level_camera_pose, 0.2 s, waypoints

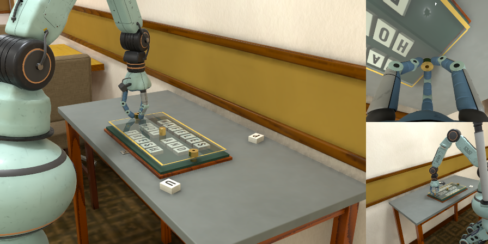R -152 449 1327, 0 100 0, -60 0 80, 20, tips 0 -18 147, 16 8 146, -15 10 147. Base. Camera 498, 0 34 94, 100 0 0
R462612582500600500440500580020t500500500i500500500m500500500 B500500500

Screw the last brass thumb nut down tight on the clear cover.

R462612582500600500489500599005t500510495i488494494m511490494
